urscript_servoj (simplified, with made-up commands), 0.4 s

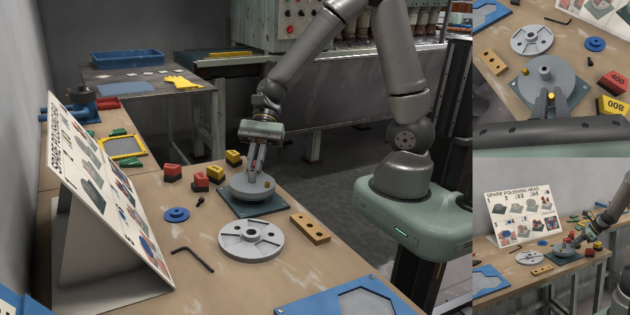R joints 60 15 28 129 60 47 53, 457 -88 67, 49 55 -68, 74 -67 0, 11. Torso joints 432. Base. Camera 842 655 471, -38 -83 -41, -91 41 1
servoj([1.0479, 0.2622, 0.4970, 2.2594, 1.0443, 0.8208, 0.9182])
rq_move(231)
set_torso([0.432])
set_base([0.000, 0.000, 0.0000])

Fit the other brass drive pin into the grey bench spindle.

rq_move(121)
